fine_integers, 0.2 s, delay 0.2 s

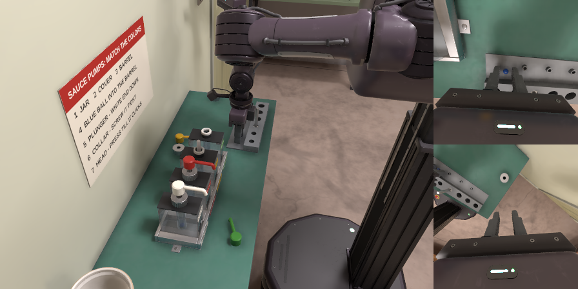R 485 -343 991, 0 1 -100, 65 -76 0, 25. L 398 -68 760, 0 0 -100, -2 -100 0, 24. Base. Camera 277 792 1434, 17 -76 -63, -98 -22 0
48527,-34312,99121,-29392,-10878,-96,2454,39803,-6806,76004,-31367,384,-46,2416,0,0,0

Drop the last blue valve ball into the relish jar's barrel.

48517,-34295,99131,-29391,-10878,-98,2454,39851,-6798,75900,-31362,384,-42,816,0,8,-5
